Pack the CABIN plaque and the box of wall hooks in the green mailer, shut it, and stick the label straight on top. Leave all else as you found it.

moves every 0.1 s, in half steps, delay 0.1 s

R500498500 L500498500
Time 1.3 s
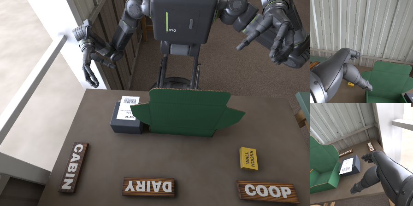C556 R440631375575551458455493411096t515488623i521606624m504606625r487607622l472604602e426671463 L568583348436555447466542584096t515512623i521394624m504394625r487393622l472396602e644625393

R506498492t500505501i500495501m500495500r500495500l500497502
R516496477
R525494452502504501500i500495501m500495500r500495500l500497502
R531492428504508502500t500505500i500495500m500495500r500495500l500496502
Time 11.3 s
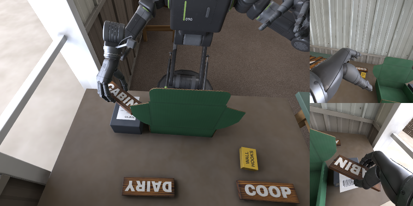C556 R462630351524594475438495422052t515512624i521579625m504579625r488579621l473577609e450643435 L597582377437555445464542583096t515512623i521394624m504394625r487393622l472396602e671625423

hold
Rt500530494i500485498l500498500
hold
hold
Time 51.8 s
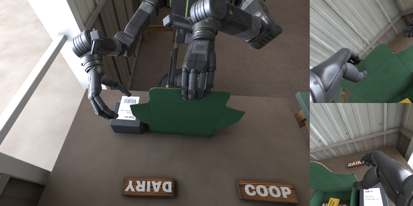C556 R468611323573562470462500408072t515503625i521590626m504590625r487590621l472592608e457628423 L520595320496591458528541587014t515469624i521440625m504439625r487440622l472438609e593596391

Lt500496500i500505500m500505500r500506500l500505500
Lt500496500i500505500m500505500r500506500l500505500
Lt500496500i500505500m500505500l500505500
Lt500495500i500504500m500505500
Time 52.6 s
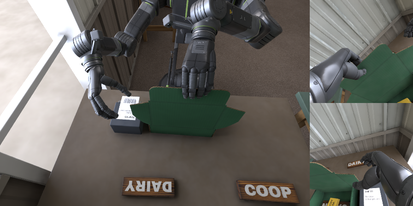C556 R468611323573562470462500408072t515503625i521590626m504590625r487590621l472592608e457628423 L520595320497591459528541587000t515462624i521446625m504448624r487450622l472448609e593596391

L504498505493502501500t502480492i499513495m501504498r501504498l501501500
L504500509486502502500r501505498
L504504513474500502500
L504508518467500503500r501503498
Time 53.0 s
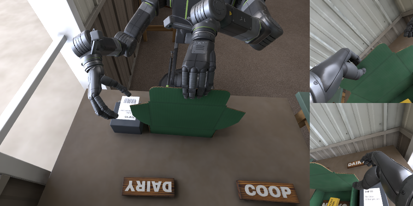C556 R468611323573562470462500407072t515503625i521590626m504590625r487590621l472592608e457628423 L520595321496588453529546584000t516461624i520446625m505448624r487451622l472449609e597599390

L505514521462500503500e537538494
L505520521465500502500
L503526520470500502500l500502499
L504532518472500501500
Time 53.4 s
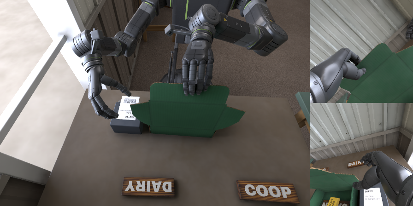C556 R468611324573562470462500407072t515503625i521590626m504590625r487590621l472592608e457628423 L520596324494573432527567569000t516460623i520446625m505448624r488451621l472449610e603606390

L503538515477500501500
L503540515483500502500
L503544513488500501500t501484493i500516493m500506497l501501500
L503544508493498501500t502484493i501515495m500505498r501503499
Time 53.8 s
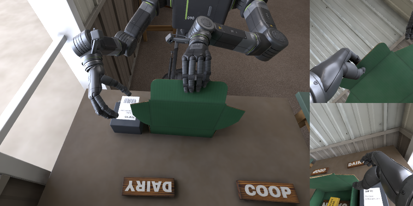C556 R468611324573562470462500407072t515503625i521590626m504590625r487590621l472592608e457628423 L521599329492560421526578557000t515457623i519444626m505447624r487450622l472450609e607613390

L503540504496498500500
L502530501
L499520502500500500500t501481492i498515494r500501499
hold
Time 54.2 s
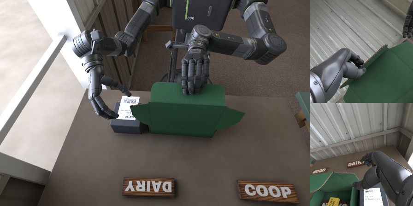C556 R468611323573562470462500407072t515503625i521590626m504590625r487590621l472592608e457628423 L521603330492556418525581553000t517459623i522444627m505447625r488451621l473450609e608616390

hold
hold
R502486501t500501500i500498500m500497500r500497500l500497501 L502516501505498503500t501485494i500511496m500504499r500501500
R502478501t500507500i500493500m500492500r500491500l500492501 L503518504505494507500t500495499i500504499m500501500r500501500
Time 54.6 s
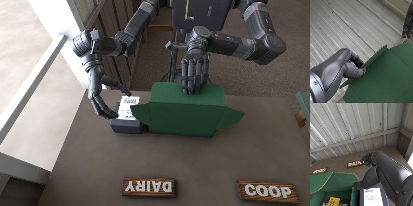C556 R468610324573562470462500408070t515504625i521589626m504589625r487589621l472590609e457627423 L521604330492556417523582553000t516459623i520444626m504446625r488450621l473450609e608617391

R503476499498500499500t500510500i500489500m500488500r500487500l500489501 L503524506506490510500t500501500i500499500m500499500r500499500l500499500e489512503
R503484499t500510500i500489500m500488500r500488500l500489500 L504530509505490512500t500501500i500499500l500498500
R503502499t500510500i500490500m500495500r500495500l500497500 L504538509507492508500t500502499i500499499m500499499r500499499l500497500
R504520500t500508500i500495500m500495500r500497500l500496500 L504542509t500501499i500500499m500500499r501500499l500497500
